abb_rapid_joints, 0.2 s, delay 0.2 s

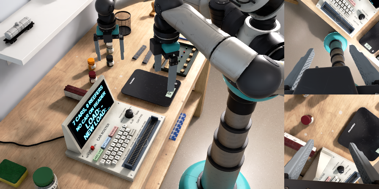R joints 72 71 -68 97 86 -97 -47, 388 -357 165, -3 1 -100, -95 32 3, 80. L joints 124 26 -92 100 -58 97 -104, 338 30 366, 0 0 -100, 0 -100 0, 80. Torso joints 333. Camera 656 678 1011, -26 -66 -71, -93 36 0
T_ROB_R: MoveAbsJ [72.4,70.6,-68.1,96.7,85.8,-97.1,-46.6], vmax, fine, tool0;
T_ROB_R: g_MoveTo 80.0;
T_ROB_L: MoveAbsJ [123.9,25.8,-92.4,100.0,-57.6,96.7,-104.4], vmax, fine, tool0;
T_ROB_L: g_MoveTo 80.0;
Set_torso [333.0];

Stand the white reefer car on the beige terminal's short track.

T_ROB_R: MoveAbsJ [77.2,68.1,-72.8,96.8,84.1,-97.5,-50.2], vmax, fine, tool0;
